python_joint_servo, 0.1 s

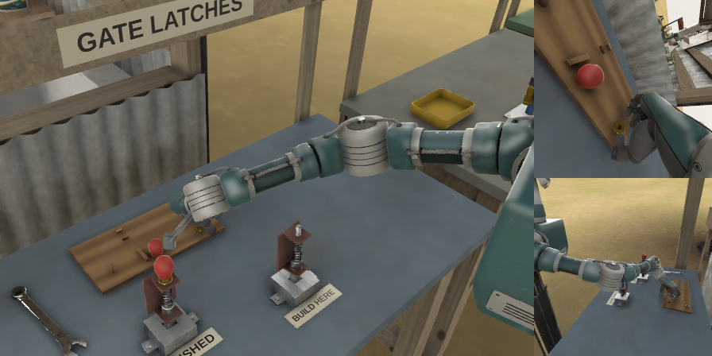R joints 71 0 -90 54 30 -85 60, 675 15 21, -6 -44 -90, 99 -13 0, 22, tips 16 22 107, 17 73 108, 6 44 74, -10 40 66, -22 39 60. Torso joints 725. Base. Camera 103 683 837, 41 -68 -61, -84 -55 5
arm.servo_j([1.247, 0.002, -1.563, 0.942, 0.524, -1.478, 1.047])
arm.gripper.move(0.022)
arm.move_thumb(0.016, 0.022, 0.107)
arm.move_index(0.017, 0.073, 0.108)
arm.move_middle(0.006, 0.044, 0.074)
arm.move_ring(-0.010, 0.040, 0.066)
arm.move_little(-0.022, 0.039, 0.060)
torso.move(0.725)
base.move(0.000, 0.000, 0.000)

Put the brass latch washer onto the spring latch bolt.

arm.servo_j([1.241, 0.005, -1.565, 0.942, 0.519, -1.471, 1.051])
arm.move_index(0.017, 0.072, 0.108)
arm.move_middle(0.006, 0.044, 0.075)
arm.move_ring(-0.010, 0.041, 0.066)
arm.move_little(-0.021, 0.039, 0.060)
